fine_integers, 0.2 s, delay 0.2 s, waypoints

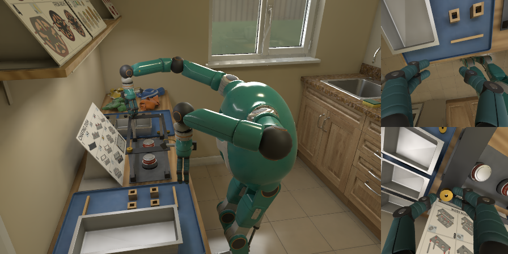R 577 -297 187, 0 0 -100, -48 88 0, 30, tips 0 -24 145, 12 24 147, -12 23 147. L 360 342 199, 0 1 -100, -25 -97 -1, 57, tips 0 38 145, 12 -37 147, -12 -37 147. Base. Camera 456 1148 775, -13 -89 -43, -99 15 -1
57710,-29727,18713,7705,-30440,-45,3039,0,-2393,14492,1151,2364,14702,-1152,2346,14689,36012,34228,19920,-31044,3897,-48,5718,0,3755,14536,1151,-3685,14677,-1151,-3661,14692,0,0,0

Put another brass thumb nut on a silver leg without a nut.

55645,-30458,23009,10700,-29602,-99,3157,0,-2493,14592,1151,2342,14707,-1152,2317,14684,36026,34196,19951,-31044,3895,-53,5759,0,3776,14538,1151,-3761,14679,-1152,-3794,14695,4,5,2
